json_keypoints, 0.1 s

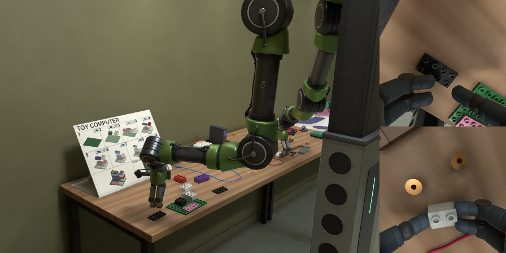R 464 -620 7, -7 3 -100, -91 41 7, 26, tips 0 -22 129, 12 22 130, -12 21 130. L 439 272 42, 0 0 -100, 53 -85 0, 20, tips 0 19 129, 12 -17 130, -12 -18 130. Base. Camera -494 1161 672, 64 -72 -26, -74 -67 2
{"right": {"points": [471.4, -623.5, 126.7, 484.5, -629.0, 5.3, 442.6, -610.2, 8.7], "thumb": [0.0, -21.7, 128.7], "index": [11.5, 21.6, 130.4], "middle": [-11.5, 21.1, 130.2]}, "left": {"points": [439.9, 272.7, 162.4, 449.8, 255.2, 42.5, 428.9, 288.9, 42.4], "thumb": [0.0, 19.0, 129.3], "index": [11.5, -17.3, 130.0], "middle": [-11.5, -18.0, 130.3]}, "base": [0.0, 0.0, 0.000]}

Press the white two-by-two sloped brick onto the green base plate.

{"right": {"points": [471.5, -623.5, 126.6, 477.8, -626.0, 5.8, 449.5, -613.3, 8.0], "thumb": [0.0, -13.4, 124.9], "index": [11.5, 13.8, 127.5], "middle": [-11.5, 14.8, 128.1]}, "left": {"points": [441.9, 278.0, 159.0, 456.0, 264.8, 38.9, 427.3, 291.8, 39.1], "thumb": [0.0, 19.1, 129.2], "index": [11.5, -17.1, 130.2], "middle": [-11.5, -17.5, 130.5]}, "base": [0.1, 0.0, 0.000]}
